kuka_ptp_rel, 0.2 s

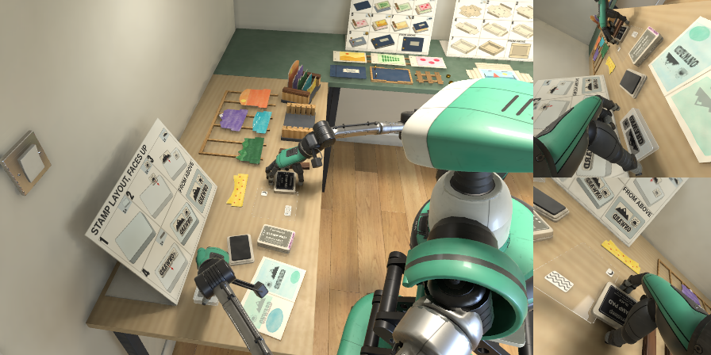R joints 50 58 -42 117 47 -67 30, 546 -199 14, 1 0 -100, 96 30 1, 82, tips 15 -2 124, 24 95 126, 6 95 125, -10 40 66, -22 39 59. L joints 81 67 -70 102 94 -50 -52, 584 233 49, 34 9 -94, -27 96 -1, 71, tips 15 12 123, 15 -105 124, 6 -44 74, -10 -40 66, -21 -39 59. Torso joints 145. Base. Camera 262 630 878, 28 -66 -70, -92 -39 0

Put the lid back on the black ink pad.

R: PTP_REL {A1 0.19, A2 0.19, A3 0.21, A4 0.26, A5 0.34, A6 -0.31, A7 -0.01}
R: GRIP(73.3)
R: SET_thumb({thumb_x 0.0, thumb_y 5.5, thumb_z 0.0})
R: SET_index({index_x 0.0, index_y -4.0, index_z 0.0})
R: SET_middle({middle_x -0.1, middle_y -5.0, middle_z -0.5})
L: PTP_REL {A1 0.00, A2 0.05, A3 0.01, A4 0.07, A5 0.00, A6 0.01, A7 0.02}
L: GRIP(71.0)
